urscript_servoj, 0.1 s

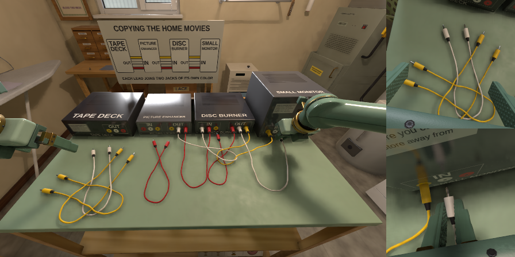R joints 114 59 -118 101 89 -63 66, 589 -344 47, 45 -1 -89, 1 -100 2, 12. L joints 136 88 -110 134 -127 98 -164, 426 366 171, 43 -1 -90, -1 -100 1, 110. Torso joints 271. Base. Head 0 41. Camera 178 0 454, 75 0 -66, 0 -100 0
servoj([1.9859, 1.0280, -2.0632, 1.7654, 1.5586, -1.1025, 1.1559]) # right
rq_move(228) # right
servoj([2.3712, 1.5413, -1.9266, 2.3385, -2.2146, 1.7153, -2.8656]) # left
rq_move(0) # left
set_torso([0.271])
set_base([0.000, 0.000, 0.0000])
set_head([-0.0004, 0.7218])

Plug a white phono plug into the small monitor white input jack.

servoj([1.9851, 1.0245, -2.0621, 1.7594, 1.5616, -1.1022, 1.1548]) # right
rq_move(255) # right
